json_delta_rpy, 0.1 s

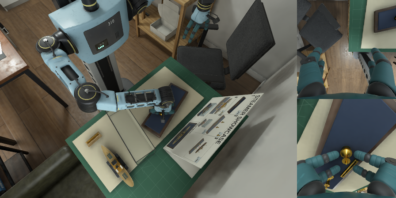R 507 5 857, -8 7 -99, -72 -69 0, 28, tips 19 -22 109, 19 22 109, -19 22 109, -19 -22 109. L 378 366 1083, 0 0 -100, 0 -100 0, 112, tips 19 66 131, 19 -66 131, -19 -66 131, -19 66 131. Base. Camera 702 -278 1687, -32 30 -90, 69 72 0

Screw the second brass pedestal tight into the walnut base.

{"right": {"grip": 0.16}}
